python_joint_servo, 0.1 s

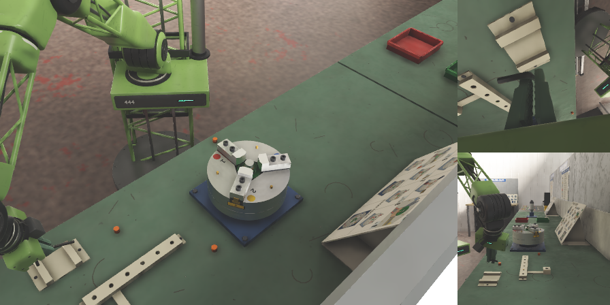R joints 12 44 79 7 79 46, 885 -144 73, -34 19 -92, -83 -51 20, 6. Torso joints 567. Base. Camera 1359 180 838, -69 7 -72, 8 100 2
arm.servo_j([0.206, 0.775, 1.373, 0.120, 1.377, 0.801])
arm.gripper.move(0.006)
torso.move(0.567)
base.move(0.000, 0.000, 0.000)

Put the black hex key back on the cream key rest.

arm.servo_j([0.279, 0.859, 1.335, 0.341, 1.561, 0.576])
arm.gripper.move(0.000)
